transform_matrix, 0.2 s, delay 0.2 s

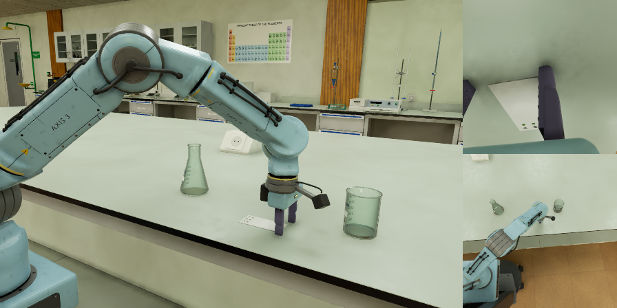R 438 -451 12, 0 -1 -100, -100 -4 0, 67. Camera -197 -723 322, 83 52 -21, 54 -84 2
matrix: 0.038 -0.999 0.000 0.438 -0.999 -0.038 -0.007 -0.451 0.007 0.000 -1.000 0.012; gripper: 0.067

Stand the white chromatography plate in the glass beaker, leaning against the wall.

matrix: 0.029 -1.000 -0.001 0.442 -1.000 -0.029 -0.008 -0.451 0.008 0.001 -1.000 0.010; gripper: 0.056
